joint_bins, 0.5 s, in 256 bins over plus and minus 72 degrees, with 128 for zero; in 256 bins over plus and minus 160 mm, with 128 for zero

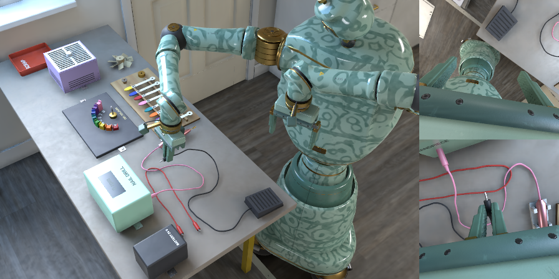R joints 105 72 -103 111 109 -94 93, 474 -390 100, 12 -7 -99, -42 -91 1, 10. L joints 140 6 -102 107 152 -88 118, 347 -37 266, 0 0 -100, 0 -100 0, 110. Torso joints 268. Base. Camera 1240 245 1188, -59 -37 -72, -52 85 0

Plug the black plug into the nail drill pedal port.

119 124 127 95 125 146 91 1 128 128 128 128 128 128 128 255 129 128 128 128
